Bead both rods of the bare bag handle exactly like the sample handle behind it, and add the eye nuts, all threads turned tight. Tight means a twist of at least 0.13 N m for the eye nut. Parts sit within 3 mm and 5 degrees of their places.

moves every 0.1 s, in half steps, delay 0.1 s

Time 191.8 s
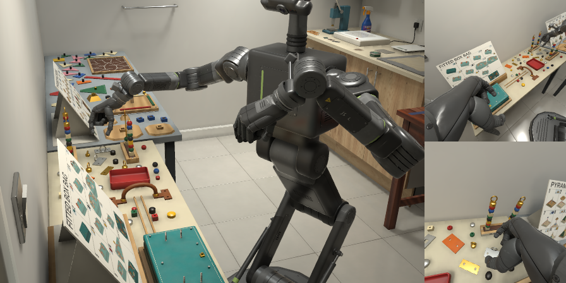C526 R396682657489592462405501530029t515516624i515577625m506544574r490541566l479539559e484647721 L527622511500592539600498506029t515484624i515422625m506456574r490459566l478461559e612625499

R472530440500538500500
R474530441500536500500e455552421
R476532438500534500500e469582401
R472534428500536500500
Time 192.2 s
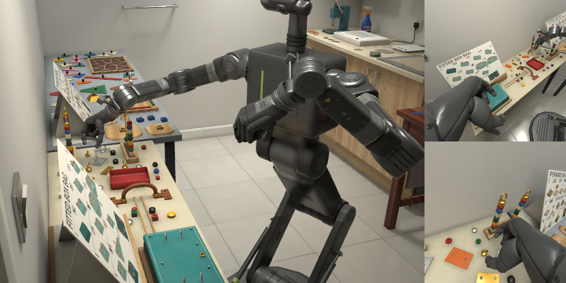C526 R389689644478592467418500557029t515516624i515577625m506544574r490541566l479539559e471653704 L527622511500592539600498506029t515484624i515422625m506456574r490459566l478461559e612626499

R465540413500546500500
R458548400500554500500
R458546397502554501500
R462540409502548501500
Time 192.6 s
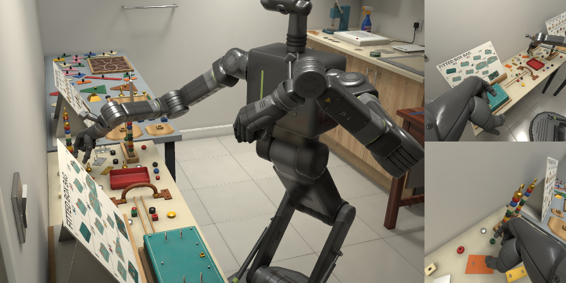C526 R381698628469592476440501580029t515516624i515577625m506544574r490541566l479539559e464665672 L527622511500592539600497506029t515484624i515422625m506456574r490459566l478461559e612625499

R473530431502536501500
R485520459499524502500
hold
R499502497
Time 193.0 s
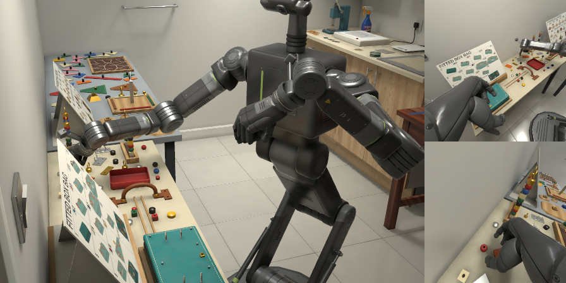C526 R376703616465592484458500591029t515516624i515577625m506544574r490541566l479539559e462664654 L527622511500592539600497506029t515484624i515422625m506456574r490459566l478461559e612625499

R500498504500500500500
hold
R500500500t500502500i500498500
R497508498t500505500i500495500
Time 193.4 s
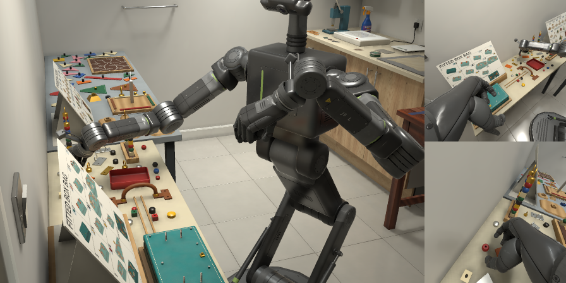C526 R376704615464592484459500591029t515516624i515577625m506544574r490541566l479539559e462663653 L527622511500592539600498506029t515484624i515422625m506456574r490459566l478461559e612625499

R493516496
R489524496t500504500i500495500
R487528495t500504500i500495500
R489526496i500495500
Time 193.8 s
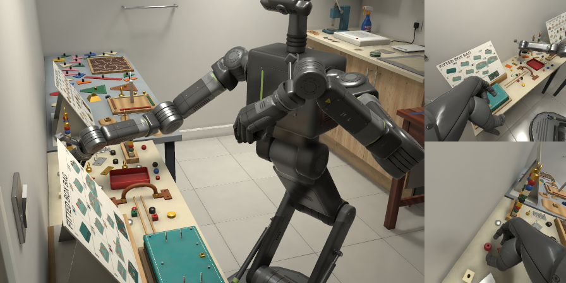C526 R374707615464592484459500591022t515520624i515572625m506544574r490541566l479539559e462663650 L527622511500592539600498506029t515484624i515422625m506456574r490459566l478461559e612625499

R492518498t500504500i500495500
R497508498t500504500i500495500
R497504501t500504500i500495500
Rt500504500i500495500
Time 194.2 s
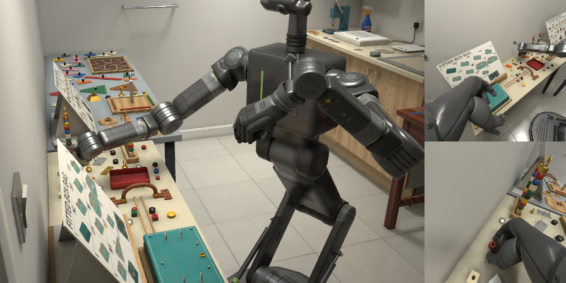C526 R372711614464592484459500591015t515525624i515566625m506544574r490541566l479539559e462662647 L527622511500592539600498506029t515484624i515422625m506456574r490459566l478461559e612625499

Rt500504500i500495500
R502498501t500504500i500495500
R502496501t500502500
Rt500504499i501495498
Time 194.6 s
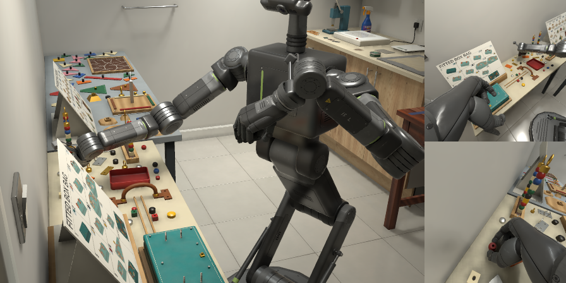C526 R372712614464592484459500591009t515528625i515562626m506544574r490541566l479539559e462662647 L527622511500592539600498506029t515484624i515422625m506456574r490459566l478461559e612625499

R502494501t500509497i501491496m500500497r500500497l500500498
R510480506t501513496i502488495l501500497
R519464511t501513496i502489496m500500497r500500497
R526454527m500500497r500500497l501501498
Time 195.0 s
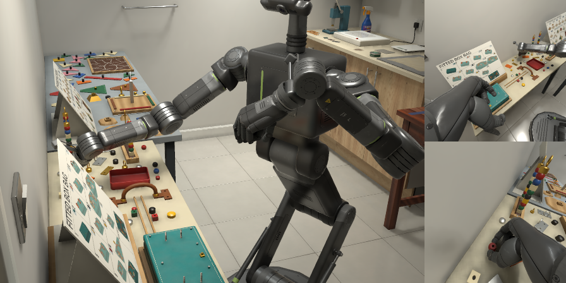C526 R372710614464592484459500591007t515529624i516559625m507544572r490541564l479539558e462662648 L527622511500592539600498506029t515484624i515422625m506456574r490459566l478461559e612625499

R530452540t501514496i502488496m500500497r500500497l501501498e501510565
R532452557500490500500m500500497r500500497l500500498
R532456565500478500500m500500497r500500497l500500498
R535452580500464500500m500500497l500500498
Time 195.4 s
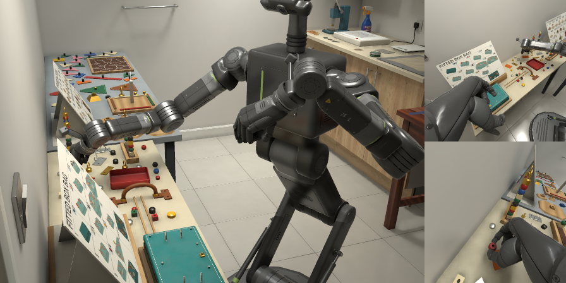C526 R379700622465592483456500590007t516530624i516560625m507544568r490541560l479540554e464665666 L527622511500592539600498506029t515484624i515422625m506456574r490459566l478461559e612625499

R539446592498454499500m500500497r500501497l500501498
R541442597500448500500e530452672
R542444596501448498500m500500497l500501498
R540446587501450498500m500501498r499501499e546430640
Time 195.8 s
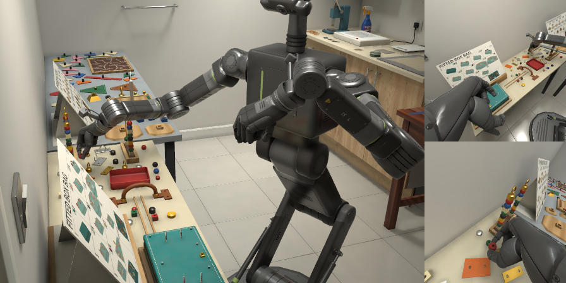C526 R385692638470592474434500575007t516530624i516560625m507544565r490541557l479541552e468661691 L527622511500592539600498506029t515484624i515422625m506456574r490459566l478461559e612626499

R537448579498452499500e562460609
R536448578498452499500e575492582
R537450584500452500500e580508565
R538442594500448500500
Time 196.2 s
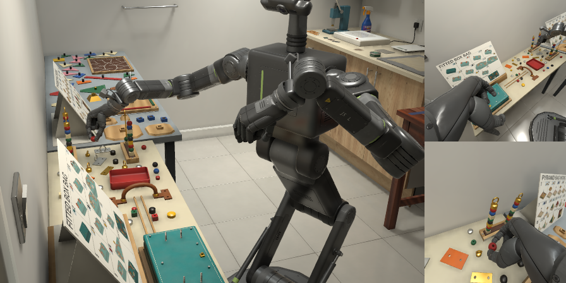C526 R394681655483592465411501545007t516530624i516560625m507545563r490542556l478541551e483653717 L527622511500592539600498506029t515484624i515422625m506456574r490459566l478461559e612625499

R541442602502446501500
R541442602502446501500
R542446603502444501500
R543452601500444500500
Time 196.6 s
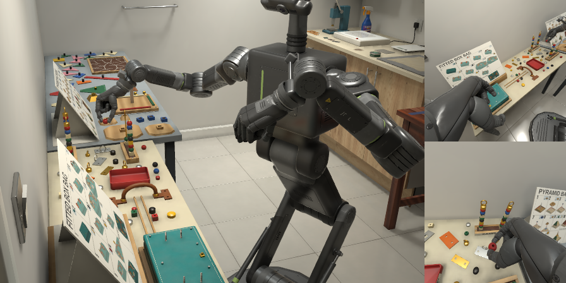C526 R401671672494592461401500515007t516530624i516560625m507545563r490542556l478541551e494654723 L527622511500592539600498506029t515484624i515422625m506456574r490459566l478461559e612625499

R544466597500446500500
R541478588500450500500
R533494570500460500500
R521504547500472500500
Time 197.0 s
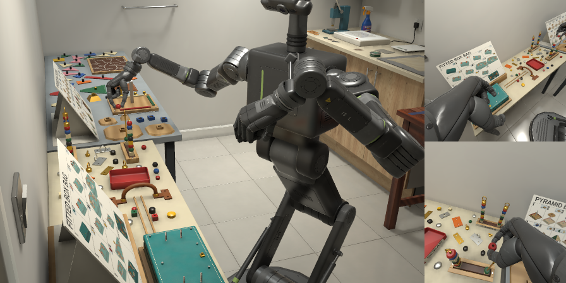C526 R411664694509592462403500475007t516530624i516560625m507545563r490542556l478541551e500653727 L527622512500592539600498506029t515484624i515422625m506456574r490459566l478461559e612625499

R510504522
R503500506503494499500
R501498498
hold
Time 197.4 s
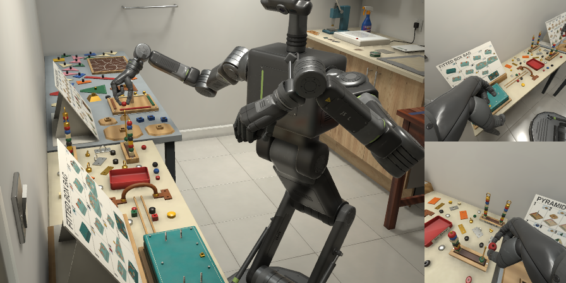C526 R413665699513592463406500467007t516530624i516560625m507545563r490542556l478541551e500653727 L527622512500592539600498506029t515484624i515422625m506456574r490459566l478461559e612625499

hold
hold
R502500492
R504502486
R505504480
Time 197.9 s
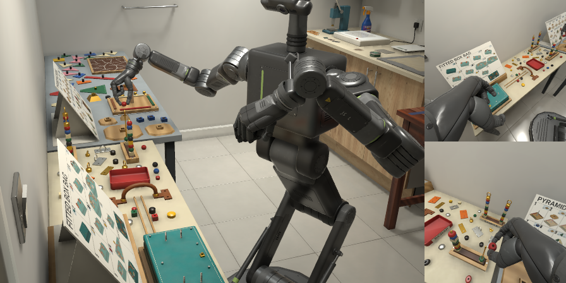C526 R413665698513592463406500466007t516530624i516560625m507545563r490542556l478541551e499653727 L527622512500592539600498506029t515484624i515422625m506456574r490459566l478461559e612625499

R506504478
R504506481
R503506488
R501508494
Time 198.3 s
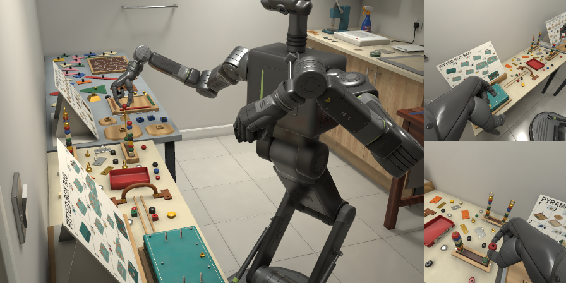C526 R414667695513592463406500466007t516530624i516560625m507545563r490542556l478541551e500654726 L527622512500592539600498506029t515484624i515422625m506456574r490459566l478461559e612625499

R500510496
R501514498
R501516498
R501528498
